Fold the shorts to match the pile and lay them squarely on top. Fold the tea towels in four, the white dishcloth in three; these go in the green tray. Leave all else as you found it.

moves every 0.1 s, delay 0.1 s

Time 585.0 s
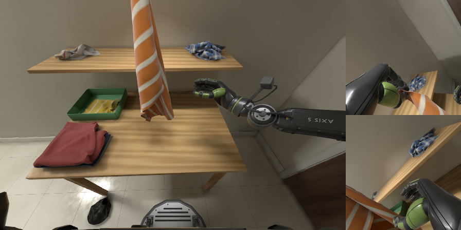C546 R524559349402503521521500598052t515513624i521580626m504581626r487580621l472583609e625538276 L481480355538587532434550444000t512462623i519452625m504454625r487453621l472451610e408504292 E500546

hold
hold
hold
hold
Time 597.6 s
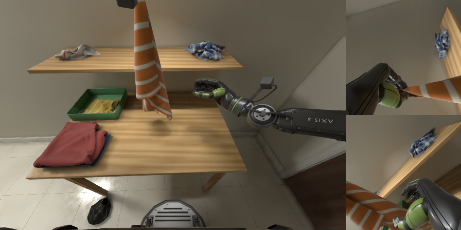C546 R524559349402503521521500598052t515513624i521580626m504581626r487580621l472583609e625538276 L481486359467536587416531456000t513462623i519452625m504453625r487453621l472451610e407496282 E500546

hold
hold
hold
hold
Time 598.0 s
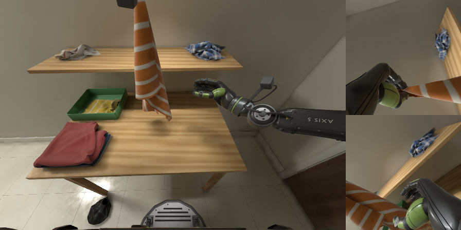C546 R524559349402503521521500598052t515513624i521580626m504581626r487580621l472583609e625538276 L481486359467536587416531456000t513462623i519452625m504453625r487453621l472451610e407496282 E500546

hold
hold
hold
hold
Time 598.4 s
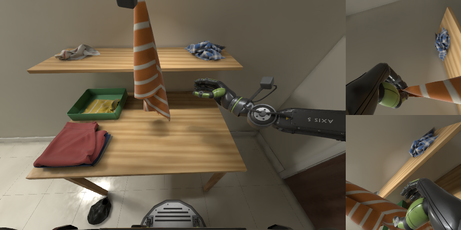C546 R524559349402503521521500598052t515513624i521580626m504581626r487580621l472583609e625538276 L481486359467536587416531456000t513462623i519452625m504453625r487453621l472451610e407496282 E500546

hold
hold
hold
hold
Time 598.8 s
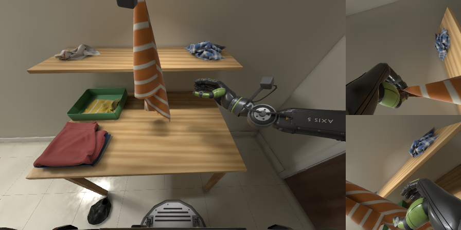C546 R524559349402503521521500598052t515513624i521580626m504581626r487580621l472583609e625538276 L481486359467536587416531456000t513462623i519452625m504453625r487453621l472451610e407496282 E500546

hold
hold
hold
hold
L499499498502502500500
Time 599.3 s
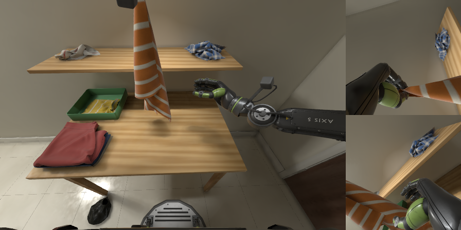C546 R524559349402503521521500598052t515513624i521580626m504581626r487580621l472583609e625538276 L481486359467536587416531456000t513462623i519452625m504453625r487453621l472451610e407496282 E500546

L498500497503505501500
L497500498503506501500
L497500498503506501500
L498500498504506501500
